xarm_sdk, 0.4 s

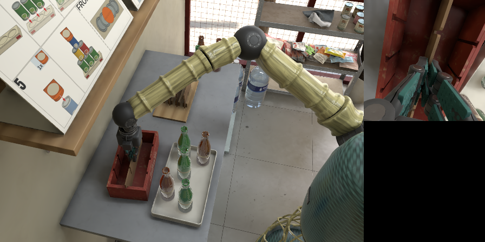R 857 21 110, 0 1 -100, -98 -19 0, 3. Camera 468 631 1167, 19 -60 -77, -95 -30 0
arm.set_servo_cartesian([856.8, 21.2, 110.2, 180.0, 0.7, -79.0])
arm.set_gripper_position(25)

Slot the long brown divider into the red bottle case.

arm.set_servo_cartesian([857.0, 21.0, 106.0, 179.8, 0.7, -78.8])
arm.set_gripper_position(0)
